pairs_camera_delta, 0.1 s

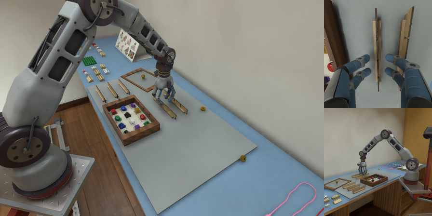R 10 -45 959, -1 78 63, 85 -33 42, 34, tips 18 -25 147, 18 25 147, -18 24 147, -18 -25 146. Base. Camera 1402, 0 -77 -63

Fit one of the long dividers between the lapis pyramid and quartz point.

position x=-1 y=+4 z=+4 grip=-8 thumb thumb_x=+0 thumb_y=+4 thumb_z=+0 index index_x=+0 index_y=-5 index_z=+0 middle middle_x=+0 middle_y=-4 middle_z=+0 ring ring_x=+0 ring_y=+4 ring_z=+0 | base forward=+0 left=+0 turn_left=+0.0
